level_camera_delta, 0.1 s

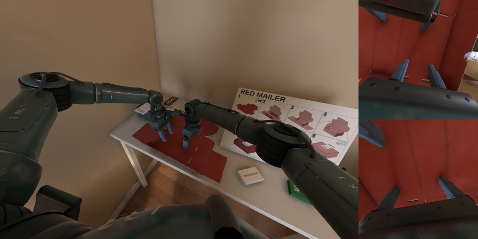R 59 493 414, 0 100 0, 50 0 87, 101. L -60 457 413, 22 97 -13, -51 0 -86, 50. Base. Camera 508, 0 65 76, 100 0 0

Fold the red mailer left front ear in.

R501491494499499500460 L501500503500500500500 B500500500
